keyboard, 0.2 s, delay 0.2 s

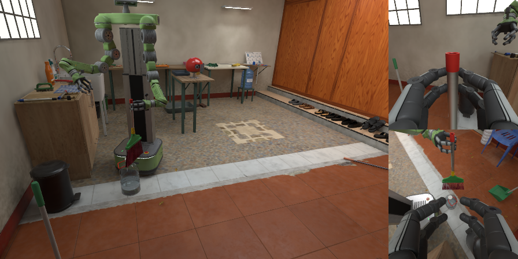R -825 400 1700, 64 75 -18, -26 -1 -97, 25, tips 18 -21 147, 18 20 146, -18 20 146, -18 -20 147. L -470 494 1604, -88 0 -48, -48 0 88, 13, tips 18 13 146, 18 -16 145, -18 -15 146, -18 14 146. Base. Camera 1347, 1 39 92, 100 -2 0

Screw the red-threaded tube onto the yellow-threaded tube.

R> a48 r4 w24 i3 e6 j7 z3 L> f22 w1 q3 x13
